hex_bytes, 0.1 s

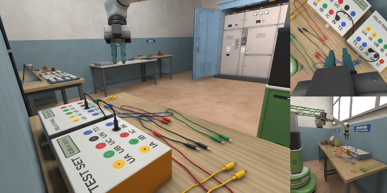R -100 43 590, 0 92 -38, -100 -2 -6, 22. Base. Camera 335, -2 31 95, 100 6 0

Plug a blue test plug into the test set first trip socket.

6F87FE7D385375A6D9C56800800800
